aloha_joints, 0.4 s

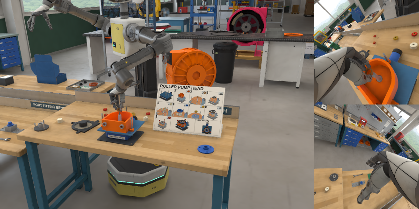R joints 112 33 -69 68 -102 89 -122, 672 58 1466, 0 0 -100, 100 0 0, 104, tips 9 -10 133, 25 112 135, 7 113 135, -11 113 131. L joints 7 89 -25 87 129 -71 -95, 421 599 1036, 0 0 -100, -14 99 0, 21, tips 15 -32 134, 26 -70 136, 7 -69 135, -11 -47 60. Torso joints 914. Base. Camera 1055 2022 1638, -50 -79 -35, -84 54 -2
[0.121, 1.549, -0.429, 1.520, 2.244, -1.242, -1.666, 0.21, 0.015, -0.032, 0.134, 0.026, -0.070, 0.136, 0.007, -0.069, 0.135, -0.011, -0.047, 0.060, 1.952, 0.582, -1.201, 1.187, -1.778, 1.545, -2.122, 1.00, 0.009, -0.010, 0.133, 0.025, 0.112, 0.135, 0.007, 0.113, 0.135, -0.011, 0.113, 0.131, 0.914, 0.000, 0.000, 0.000]

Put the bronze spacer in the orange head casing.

[0.122, 1.534, -0.433, 1.511, 2.233, -1.241, -1.671, 0.07, 0.017, -0.046, 0.130, 0.025, -0.062, 0.133, 0.006, -0.062, 0.132, -0.011, -0.046, 0.060, 1.952, 0.582, -1.201, 1.187, -1.778, 1.545, -2.122, 1.00, 0.009, -0.010, 0.133, 0.025, 0.112, 0.135, 0.007, 0.113, 0.135, -0.011, 0.113, 0.131, 0.914, 0.000, 0.000, 0.000]
